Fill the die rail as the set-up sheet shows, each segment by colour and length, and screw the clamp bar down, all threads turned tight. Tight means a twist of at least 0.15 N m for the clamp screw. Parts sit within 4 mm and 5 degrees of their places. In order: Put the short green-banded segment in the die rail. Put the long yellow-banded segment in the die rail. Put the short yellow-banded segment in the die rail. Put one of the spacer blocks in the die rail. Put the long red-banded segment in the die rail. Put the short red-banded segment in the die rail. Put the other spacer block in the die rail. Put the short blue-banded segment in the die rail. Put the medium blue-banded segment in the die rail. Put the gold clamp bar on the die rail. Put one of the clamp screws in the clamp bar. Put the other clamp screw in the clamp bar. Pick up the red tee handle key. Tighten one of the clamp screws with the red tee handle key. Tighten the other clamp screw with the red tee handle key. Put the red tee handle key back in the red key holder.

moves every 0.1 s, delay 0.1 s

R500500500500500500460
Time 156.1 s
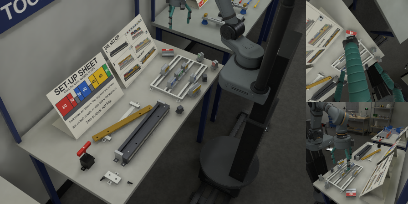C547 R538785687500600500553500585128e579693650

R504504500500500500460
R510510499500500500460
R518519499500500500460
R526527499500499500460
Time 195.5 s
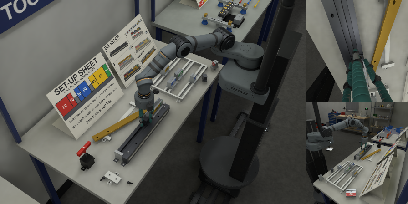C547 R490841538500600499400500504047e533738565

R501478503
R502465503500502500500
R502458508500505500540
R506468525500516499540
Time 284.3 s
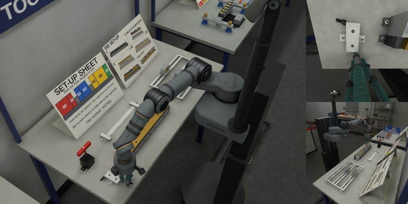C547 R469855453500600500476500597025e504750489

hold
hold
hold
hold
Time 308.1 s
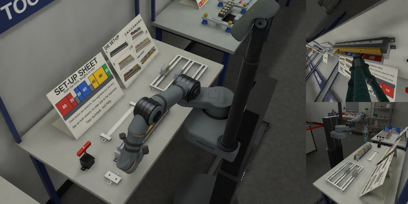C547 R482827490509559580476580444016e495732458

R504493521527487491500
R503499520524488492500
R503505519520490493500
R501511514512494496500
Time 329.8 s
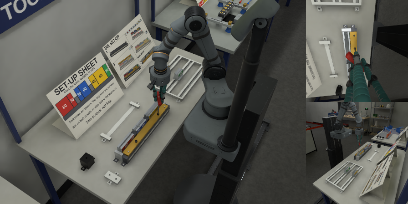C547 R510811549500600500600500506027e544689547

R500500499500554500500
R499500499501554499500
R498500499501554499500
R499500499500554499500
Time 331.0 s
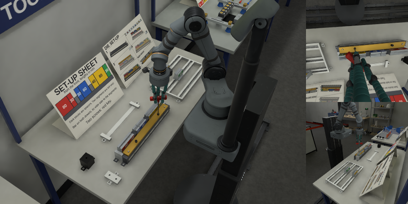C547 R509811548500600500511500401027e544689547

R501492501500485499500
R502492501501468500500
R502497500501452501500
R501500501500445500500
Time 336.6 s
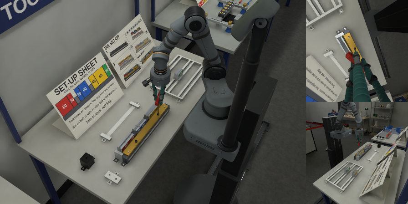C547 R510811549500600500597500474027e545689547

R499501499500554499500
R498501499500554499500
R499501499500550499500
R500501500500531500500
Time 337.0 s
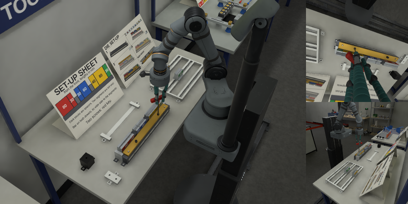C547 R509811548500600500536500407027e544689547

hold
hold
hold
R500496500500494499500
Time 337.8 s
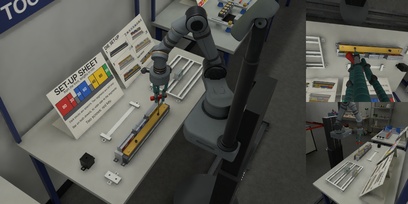C547 R509809548500600500535500407027e546688547

R501500502501443500500
R501500503500443501500
R501500502500443500500
R500500502500443500500
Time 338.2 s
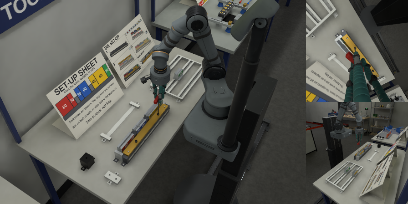C547 R510809549500600500594500467027e546688547

R499500502500443500500
R499500502500443500500
R499499502500443500500e501501501
R498499502500443500500
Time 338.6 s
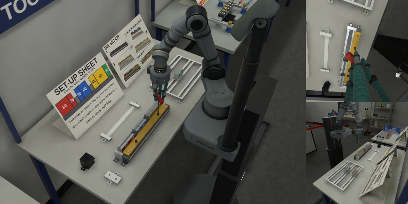C547 R510809550500600500586500551027e546688547

R498500501500443500500
R497501501501442500500
R497500500501442500500
R498500499500443500500
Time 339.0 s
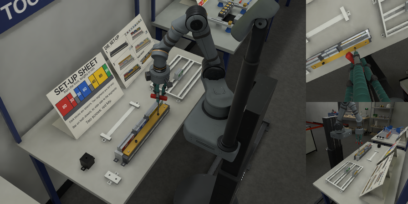C547 R509809550500600500515500599027e545688548

R498500499500443500500
R499500499500443500500
R499499498500443500500
R499499498501443500500
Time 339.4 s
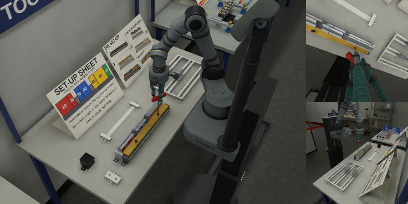C547 R508809550500600500433500575027e545688548

R499500498501443500500
R500500497500442500500
R501500498500442500500
R501500498500443500500
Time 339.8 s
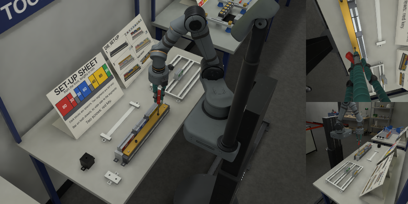C547 R507809549500600500400500496027e544688547

R501500498500447500500
R501500499501467500500
R500500500501489500500
R500500500500498500500
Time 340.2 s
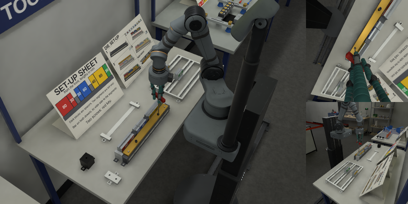C547 R508809548500600500427500431027e544688547

hold
hold
R500502499
R500505499
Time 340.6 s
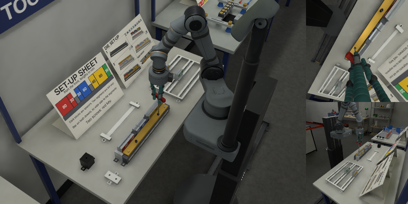C547 R508809548500600500429500430027e544688547

R500506500
R499505500500503500500
R498506501500523500500e497504501
R497506501499544500500e498504502
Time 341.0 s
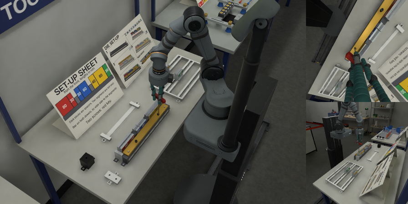C547 R508810548500600500427500431027e543689547

R499506502499553501500e498503502
R500506502499554501500e499502502
R500506503499554501500e500504503
R501506503499555500500
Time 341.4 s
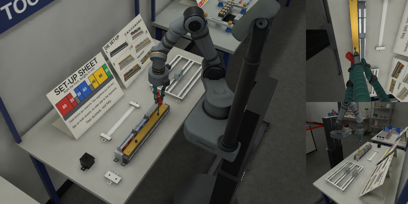C547 R507810548500600500400500497027e543689547

R501506504499555500500
R501506504500555500500
R501506503500554499500
R501506503500555499500
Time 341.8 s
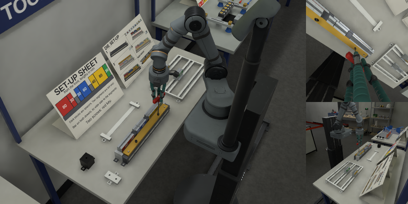C547 R508810550499600500431500572027e544689548

R501506502500555500500
R501506501500554500500
R502506500500554500500
R503506500500555500500
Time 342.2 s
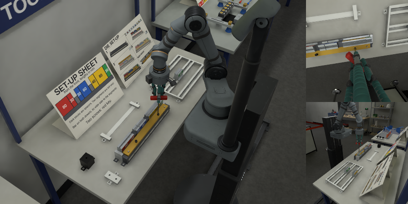C547 R508810550500600500506500600027e544689548

R503506500500555500500
R502506500499555499500
R501506499499555499500e497504500
R501506499500555499500e498504499
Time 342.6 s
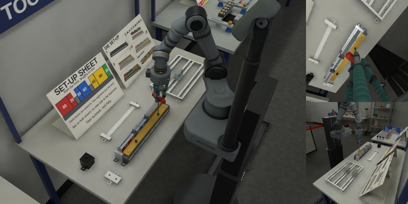C547 R509810550499600500578500563027e545689548

R501506498500555500500e499503499
R501506498499555500500e497502500
R500506499499554500500e497504501
R500506498499554500500
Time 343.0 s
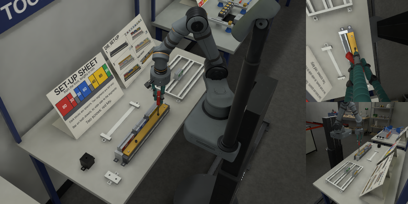C547 R510810549500600501599500485027e545689547

R500506498499555500500
R499506499499555500500
R498506499499555499500
R498506499499551500500
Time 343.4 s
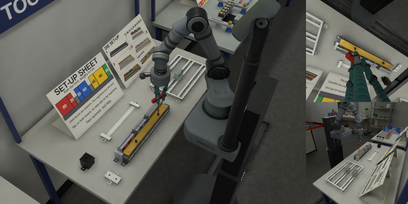C547 R510810548500600501556501417027e546690547

R499506500499531500500
R500506500499511500500
hold
hold
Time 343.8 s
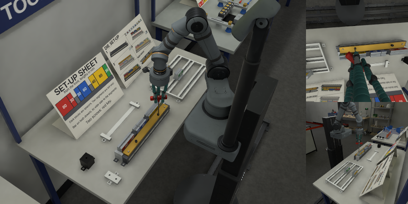C547 R509810548500600500510500401027e545690547

R500499500499494500500
R500493500499485500500
R501493501500468500500
R502497502501452500500
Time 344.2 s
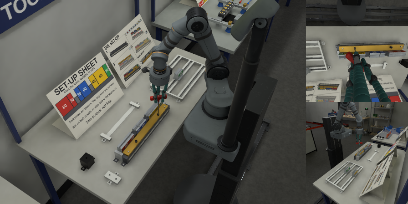C547 R509809548500600500521500402027e547689547

R502499502500445500500
R501500502500443500500
R501500502500443500500
R501500502501443500500
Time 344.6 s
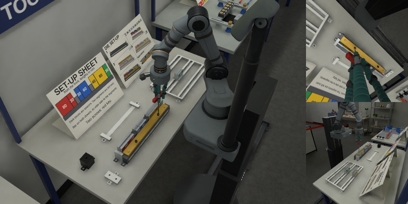C547 R510808549500600500585500447027e547689547

R500500502501443500500
R499500503500443500500
R498500503500442500500
R498500502500443500500
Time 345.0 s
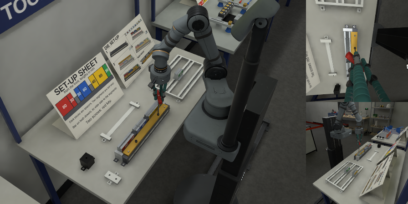C547 R510808550500600500595500531027e547688547

R498500501500443500500
R498500501500442500500
R498500501501443500500
R498500500501443500500e501504500
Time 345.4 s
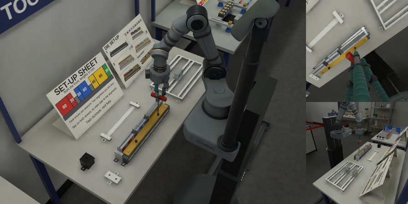C547 R509808550500600500536500593027e546688548

R497500499500443500500
R499500498500443500500
R498500499500443500500
R498500498500442500500
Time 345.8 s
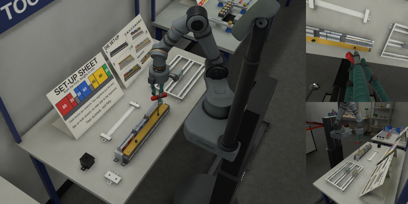C547 R508808550499600500452500587027e546689548

R499500498500443500500
R500500498501443500500
R500500497501442500500
R500500497500442500500
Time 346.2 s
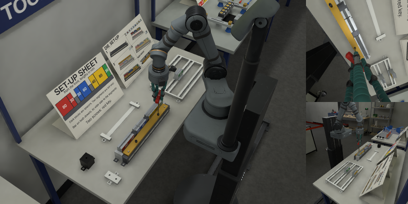C547 R507808549500600500402500518027e545689547

R501500498500443500500
R502500499500447500500
R501500499501467500500
hold
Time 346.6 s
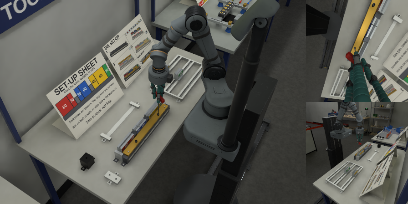C547 R508808548500600499422499437027e545688547

R500500500500499500500
hold
R500499500500500500500
hold
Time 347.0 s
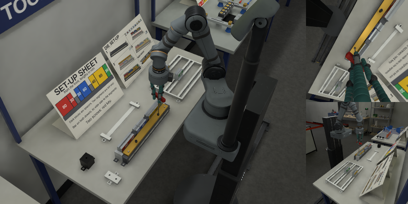C547 R508808548500600500428500430027e545688547

hold
R500504500
R500507500
R500506500
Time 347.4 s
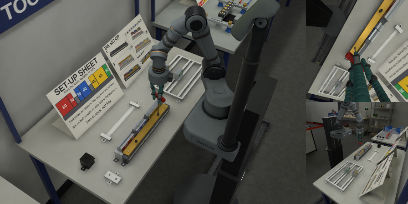C547 R508809548500600500429500430027e544688547

R500504500500503500500
R499503500500523500500
R499501501499544500500
R499500501499553500500e504504502
